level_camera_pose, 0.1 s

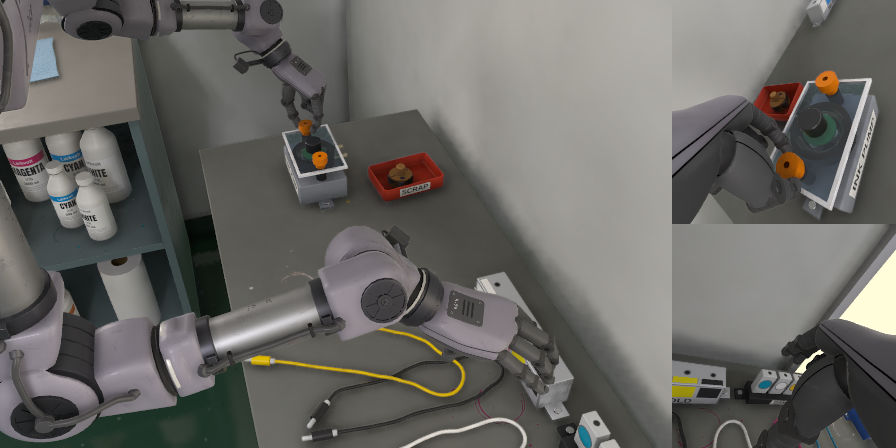R 164 654 501, 29 95 5, 93 -27 -24, 96, tips 15 -12 123, 26 105 124, 5 106 125, -16 106 122, -40 102 103. L -95 741 1161, -1 100 1, -92 -1 39, 11, tips 14 -29 124, 22 -65 125, 5 -45 63, -12 -43 56, -28 -40 51. Base. Camera 838, -3 66 75, 100 5 0
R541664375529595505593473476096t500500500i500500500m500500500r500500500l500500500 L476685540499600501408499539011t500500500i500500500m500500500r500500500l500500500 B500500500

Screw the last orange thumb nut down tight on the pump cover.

L477685540500600501435499576000t503484496i499516495r500501501
